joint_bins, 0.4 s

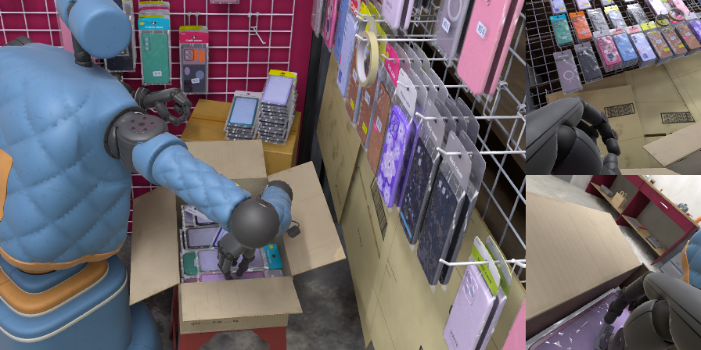R joints 115 94 -126 126 -80 91 46, 275 -423 586, -5 2 -100, -96 27 5, 1, tips 18 37 123, 25 65 124, 6 44 75, -13 40 66. L joints 36 40 -41 130 60 -18 -2, 498 5 729, 23 -79 -57, -46 43 -78, 0, tips 17 -39 107, 24 -50 109, 6 -44 71, -13 -40 63. Torso joints 92. Camera -500 -1155 1684, 61 52 -60, 68 -73 6

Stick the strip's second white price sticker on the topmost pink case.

122 126 123 126 124 119 126 3 128 128 128 128 128 128 128 128 128 128 128 128 128 128 128 128 128 128 128 0 128 128 128 128 128 128 128 128 128 128 128 128 128
